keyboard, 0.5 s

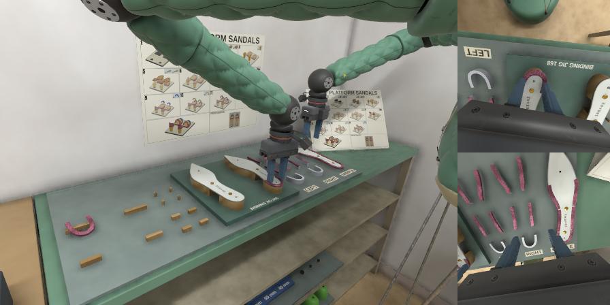R 333 311 970, 0 100 -1, 80 1 61, 58. L 162 368 731, 0 100 0, -87 0 -49, 34. Camera 441, 2 37 93, 100 -4 0

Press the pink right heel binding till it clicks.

L> d2 f2 s3
